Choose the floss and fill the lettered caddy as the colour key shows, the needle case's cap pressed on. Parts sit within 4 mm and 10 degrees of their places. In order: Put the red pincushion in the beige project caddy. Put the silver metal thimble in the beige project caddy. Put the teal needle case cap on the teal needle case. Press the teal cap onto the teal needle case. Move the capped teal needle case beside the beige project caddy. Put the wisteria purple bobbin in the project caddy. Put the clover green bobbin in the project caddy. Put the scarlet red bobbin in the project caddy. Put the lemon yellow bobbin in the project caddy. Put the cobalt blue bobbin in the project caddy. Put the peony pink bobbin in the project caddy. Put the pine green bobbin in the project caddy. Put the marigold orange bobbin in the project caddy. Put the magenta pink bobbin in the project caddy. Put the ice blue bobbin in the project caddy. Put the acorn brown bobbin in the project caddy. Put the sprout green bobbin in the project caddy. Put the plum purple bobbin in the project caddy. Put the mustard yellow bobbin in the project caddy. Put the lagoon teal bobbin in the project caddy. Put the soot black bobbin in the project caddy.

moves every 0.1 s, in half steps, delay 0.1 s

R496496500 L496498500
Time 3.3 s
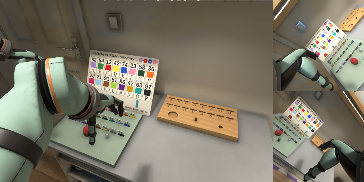C537 R473573322500600500550500587080t513490603i518589604m503590605e445546231 L399572386500600500450500413080t513510603i518411604m503410605e316524389

B500497503
B499490510
R500498496 B498481519
L504496494 B497472528
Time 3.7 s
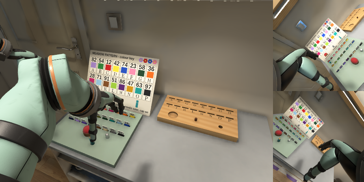C537 R473573324500600500548500588080t513490603i518589604m503590605e447546232 L399572386500600500452500412080t513510603i518411604m503410605e316524387

B496463536
B496454545
B496447552
B496442557
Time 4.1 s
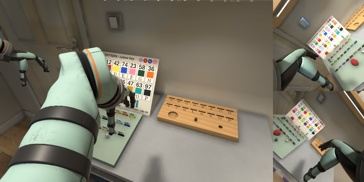C537 R485573331500600500535500594080t513490603i518589604m503590605e472546237 L402571382500600500465500406080t513510603i518411604m503410605e320524371

B496438561
B496434565
B496433567
B496432567
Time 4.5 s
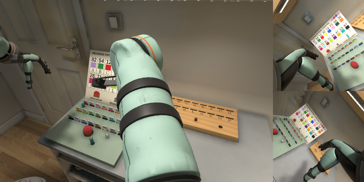C537 R497573342500600500519500598080t513490603i518589604m503590605e496546246 L406572378500600500481500402080t513510603i518411604m503410605e326524357

B495434565
B495436563
B496441558
B496446553
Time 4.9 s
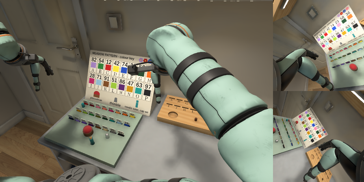C537 R508573357500600500499500600080t513490603i518589604m503590605e526546263 L412571375500600500501500400080t513510603i518411604m503410605e337524338

B496452547
B497459540
B498468531
B498478522
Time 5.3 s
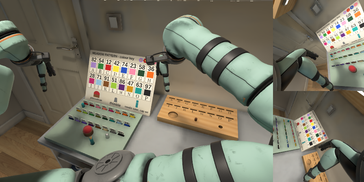C537 R514573369500600500486500599080t513490603i518589604m503590605e546546280 L417572374500600500514500401080t513510603i518411604m503410605e347524326

B498487513
hold
hold
hold
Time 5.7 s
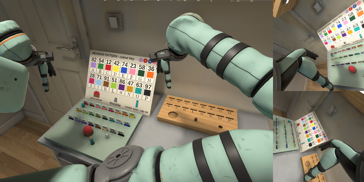C537 R514573372500600500482500598080t513490603i518589604m503590605e551546285 L417572374500600500518500402080t513510603i518411604m503410605e351524322

hold
hold
hold
hold
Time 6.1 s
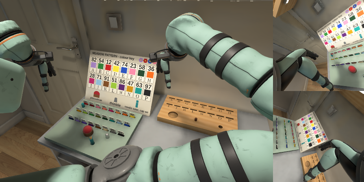C537 R515573372500600500482500598080t513490603i518589604m503590605e551546285 L417572374500600500518500402080t513510603i518411604m503410605e351524323

hold
R496496498
hold
hold
